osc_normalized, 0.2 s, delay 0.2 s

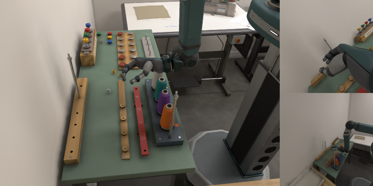R 619 73 1034, 73 65 -22, 66 -75 0, 23, tips 15 27 124, 21 66 125, 4 66 125. Base. Camera 669 683 1513, -11 -74 -67, -99 14 0

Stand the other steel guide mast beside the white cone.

[0.238, -0.175, 0.001, 0.007, -0.005, -0.069, 0.51, 0.000, 0.000, 0.000, 0.000, 0.000, 0.000, 0.000, 0.000, 0.000, 0.000, 0.000, 0.000]
